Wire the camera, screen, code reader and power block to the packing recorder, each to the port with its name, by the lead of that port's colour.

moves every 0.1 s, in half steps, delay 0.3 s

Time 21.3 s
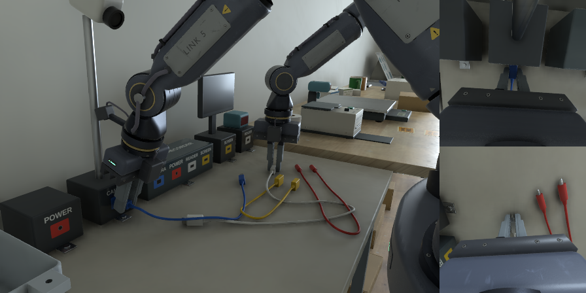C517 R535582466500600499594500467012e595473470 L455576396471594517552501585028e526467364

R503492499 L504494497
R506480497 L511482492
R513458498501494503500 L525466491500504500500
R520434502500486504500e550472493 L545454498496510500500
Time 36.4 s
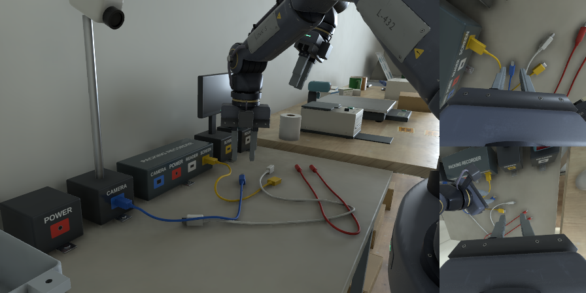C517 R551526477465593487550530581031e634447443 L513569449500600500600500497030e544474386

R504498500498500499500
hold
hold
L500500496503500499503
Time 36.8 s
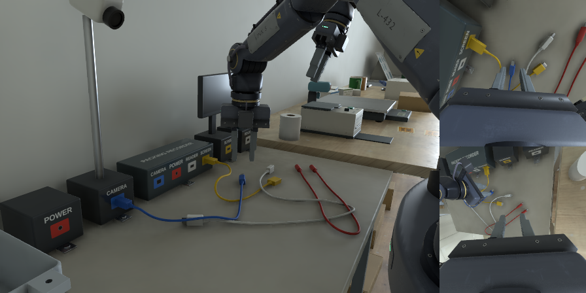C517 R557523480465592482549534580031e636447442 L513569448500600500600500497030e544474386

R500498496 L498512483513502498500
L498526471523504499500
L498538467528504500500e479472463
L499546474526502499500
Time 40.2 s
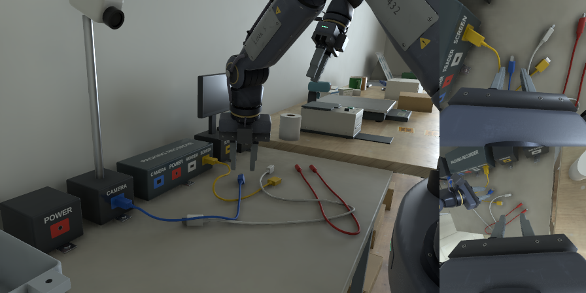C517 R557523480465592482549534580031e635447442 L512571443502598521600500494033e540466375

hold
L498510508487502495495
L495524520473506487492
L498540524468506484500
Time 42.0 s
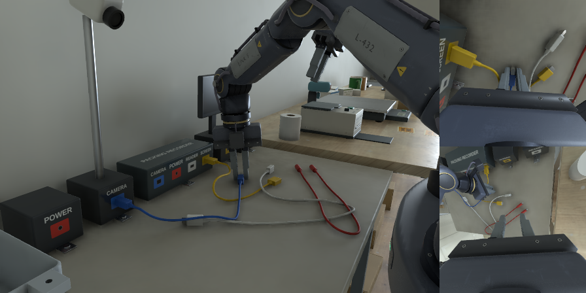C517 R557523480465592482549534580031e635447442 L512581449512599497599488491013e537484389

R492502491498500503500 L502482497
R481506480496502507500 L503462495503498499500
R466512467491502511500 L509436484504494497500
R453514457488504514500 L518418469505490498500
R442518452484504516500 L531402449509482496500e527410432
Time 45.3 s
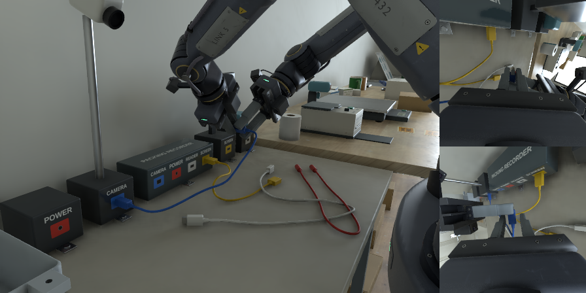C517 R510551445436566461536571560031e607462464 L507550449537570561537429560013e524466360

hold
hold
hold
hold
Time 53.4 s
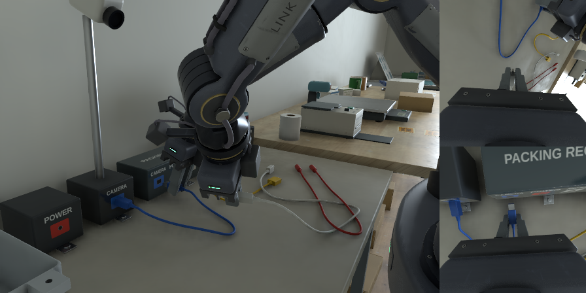C517 R476576418471594519552499585015e558476401 L505562379515582555523443579010e534451320

R484498512499500502500
R484498512
R483498514499500502500
R481498513
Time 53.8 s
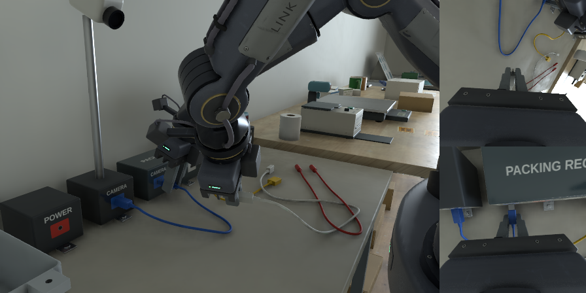C517 R472576420471594518552499585015e555479403 L505562379515582555523443579010e534451320

R483498514
hold
hold
hold
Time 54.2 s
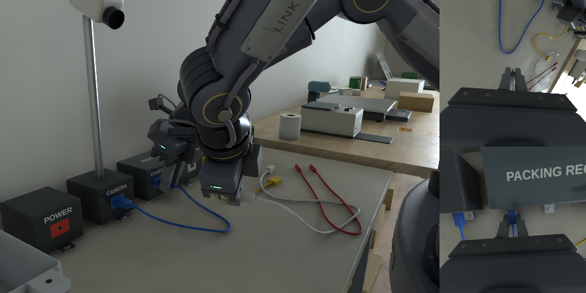C517 R471576421473595517552500585015e554480404 L505562379515582555523443578010e534451320

hold
R501498503
R508498498
R511498497
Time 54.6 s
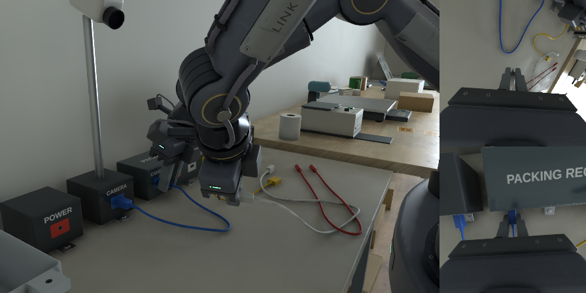C517 R470576421472594517552500585015e554481405 L505562379515582555523443579010e534451320

L504498500500502500500
hold
hold
R504498500500500500500
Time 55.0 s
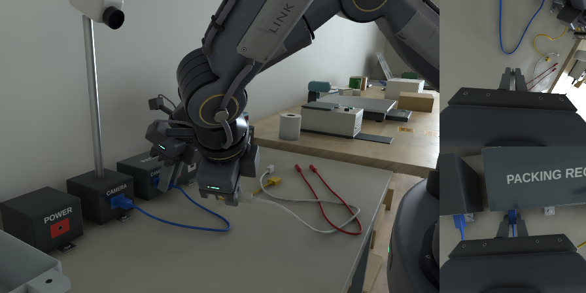C517 R470576421470594518552500585015e555480404 L505562379516582555523443578010e534451320

hold
L503498499
hold
R502498501
hold
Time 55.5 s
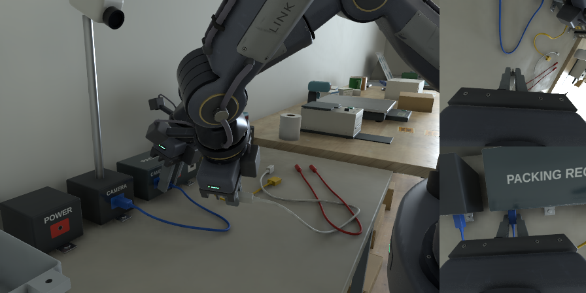C517 R470576421470594518552500585015e555480404 L505562379516582555524443578010e534451320

hold
hold
R502498501500500500513
hold
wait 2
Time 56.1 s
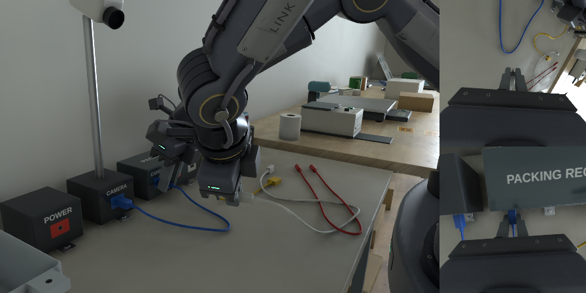C517 R470576421470594518552500585015e555480404 L505562379516582555524443578010e534451320

hold
hold
R504498500
R512490495 L504498509501500498500
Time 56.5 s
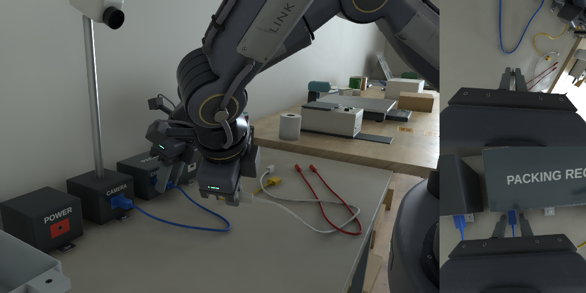C517 R470576421470594518552500585028e555480404 L505562379516582555524443578010e534451320

R522478489 L503498523501502498500
R536456488496500503500 L501498547504508497500
R552436490490500506503 L502500570506512497500
R570420498480500512500 L503500589509514496500
R585418511471500518504 L504498594509516496500
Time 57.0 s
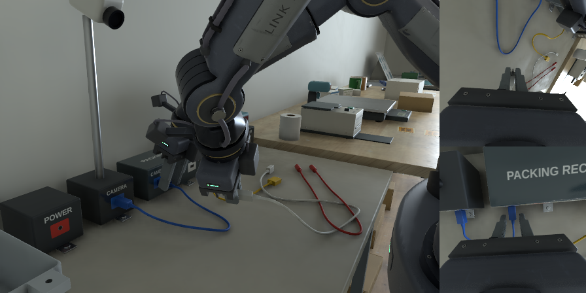C517 R474572420470594517552501585028e558475403 L505562384518581556525441577010e532452322

R596422522465502522500 L504498594509516496500
R602428523459500523500 L503500596509516496500
R600446522459500523500 L503498589509514496500
R596468522459500523500e612480618 L501498576509510496500
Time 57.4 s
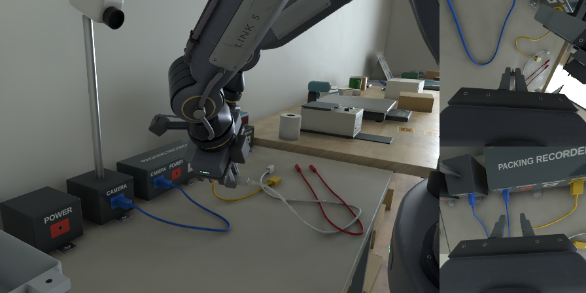C517 R490556421459591500551523583032e578456417 L505562403528577558531436570010e525457333

R590484519462500522500e600498604 L502498565508508498500
R579496515466498520500e583514597 L502500549507508499500
R565508511468498516500e563526588 L501498535505506498500
R533522498474500513500e525538578 L501498519
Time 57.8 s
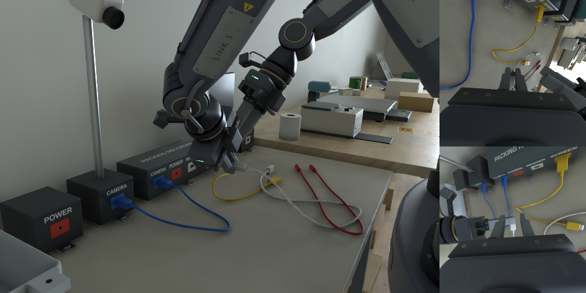C517 R510548425444579475544554572032e602450441 L505562419535572560535431563010e519463342

R497538485485500510500 L501498507
R476542477493500505500
R473536478
R483520486
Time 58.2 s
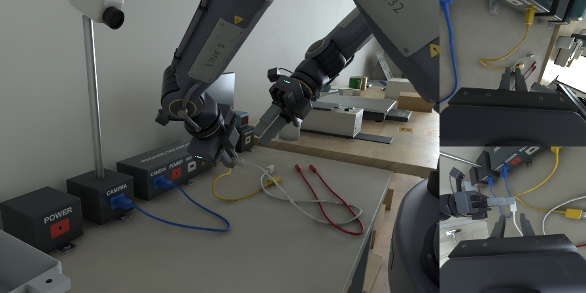C517 R518551426437568463539569561032e610454454 L505562425537571560536429561010e518465345

hold
hold
R501498498
hold
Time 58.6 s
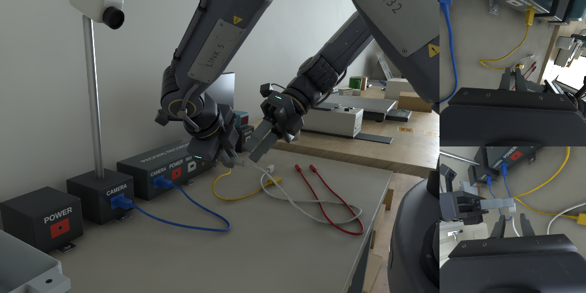C517 R514558422436567461538571560032e604463464 L505562425537571560536429561010e518465345

hold
R499500497
L499498497
hold
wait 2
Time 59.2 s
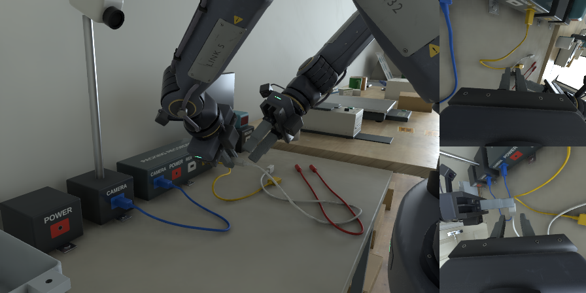C517 R513558422436567461538571560032e603463464 L505562425537571560536429561010e518465345

R492508493
R482516487502498501500 L503500499
R477522487
R479520488
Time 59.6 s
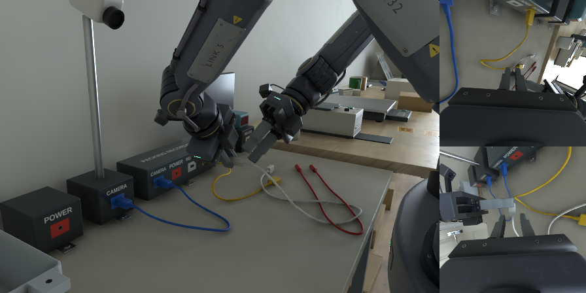C517 R513558422436567461538571560032e602464465 L505562425537571560536429561010e518465345

R488512493
hold
hold
R503498499499500502468
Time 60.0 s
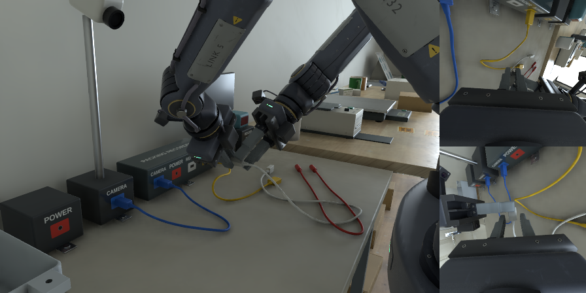C517 R508562420437567461537570561032e597469468 L505562425537571560536429561010e518465345

L501498498
hold
hold
hold
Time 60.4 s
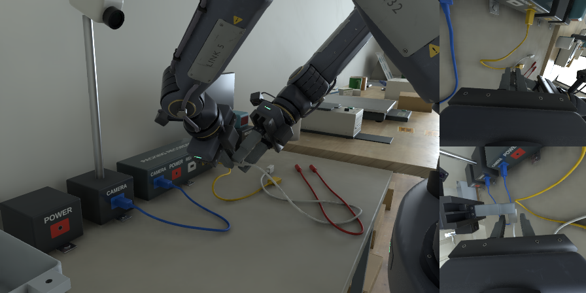C517 R508562420436567461536571561032e597470468 L505562425537571560536429561010e518465345

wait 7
L501498498500500500515
hold
hold
hold
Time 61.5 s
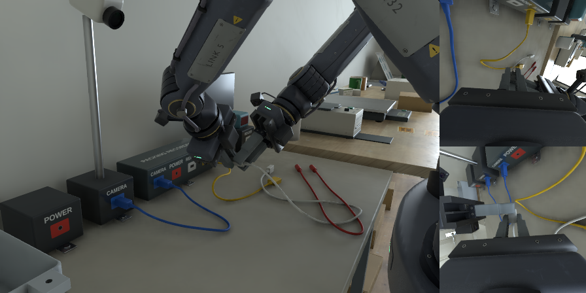C517 R508562420436566461536571561017e597470469 L505562425537571560536429561010e518465345

hold
hold
L498492492
R503498499501500498500 L492478482
R499504506507500495500 L485460457497506505500
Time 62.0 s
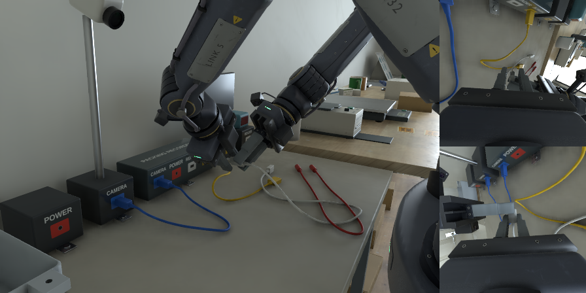C517 R508562420436566461536571561017e597470469 L505562424537571560536429561025e518465345

R490508517518500489500 L482444430489516515500
R483512527527500485500 L484444418482524520503
R479510534532502484500 L492456424478526519500
R478514538534502480500e445464373 L499468433478528519500
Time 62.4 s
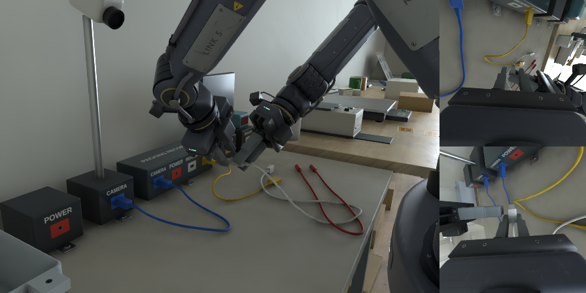C517 R508563421438569463538568563017e596468466 L502557419537573558540431561025e520463342

R477518545538502478500e439482372 L501472436479530518500
R470532554548500472500e421506355 L502476444480528516500
R460538563554500469500e406536341 L501482457484522512500
R457540561552502469500e407558358 L502490476490514506500
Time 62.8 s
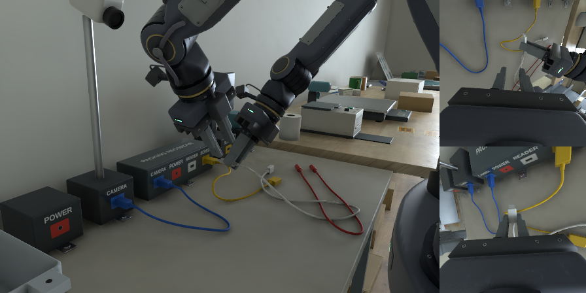C517 R503567429450585483547543577017e583457435 L501547402534586537562449560028e530454336

R463534550542502475500e424566398
R474524534524500486500e451552445
R485512519510500494500e474530476
hold
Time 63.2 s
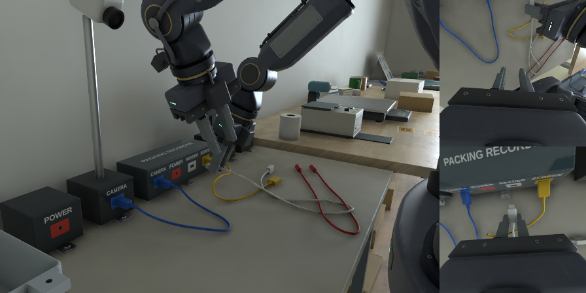C517 R494574441468594514552505585017e566466409 L500545396533590527571457556028e532452335

hold
hold
hold
hold
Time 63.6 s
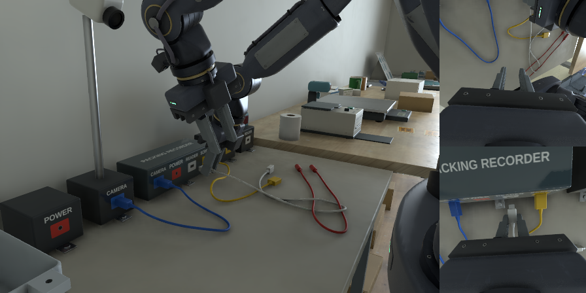C517 R492576443471594518552500585017e563469406 L501545396533590526571457556028e532452335

L503498502
hold
L504500500
L504500500
hold
R499500502
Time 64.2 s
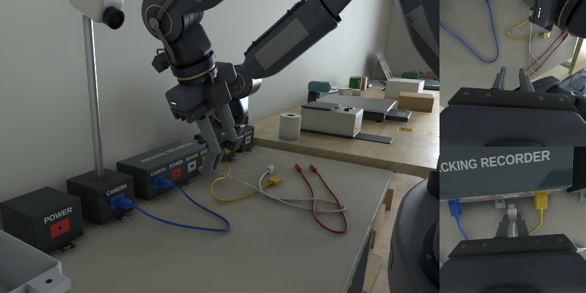C517 R492576443471594518552500585017e562469406 L501545396533590526571457556028e532452335

R494498506
R488498509
R484498512
R482498511
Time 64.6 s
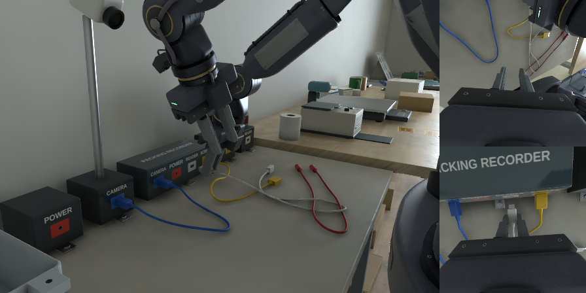C517 R491576444471594518552500585017e562470406 L501545396533590527571457556028e532452335

R482498511
R484498512
R480498514502498501500
R480498516
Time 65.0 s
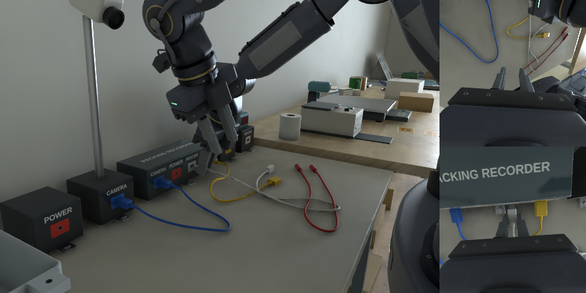C517 R488576446471594518552500585017e561472407 L501545396533590527571457556028e532452335

R480500514503500504500
hold
hold
R498498503
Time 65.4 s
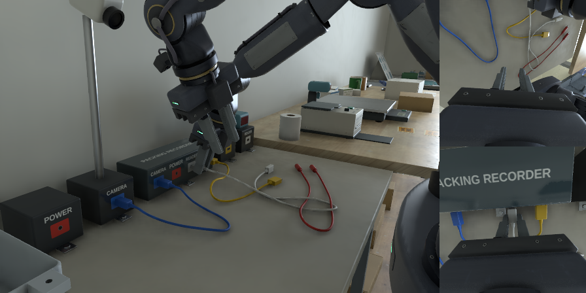C517 R487576446472595517551499586017e559473408 L501545396533590527571457556028e532453335

R505498498
R506498497
hold
R505498498
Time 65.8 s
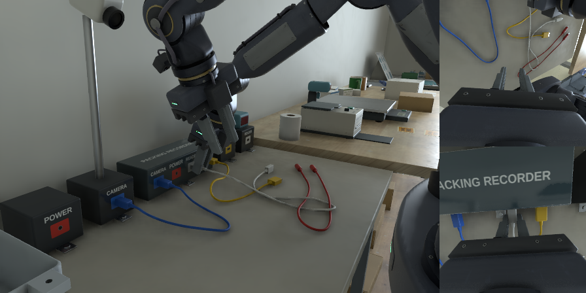C517 R486576447472594518552500586017e559473408 L501545396533590526571457556028e532453335

hold
R505498498500500500513
hold
hold
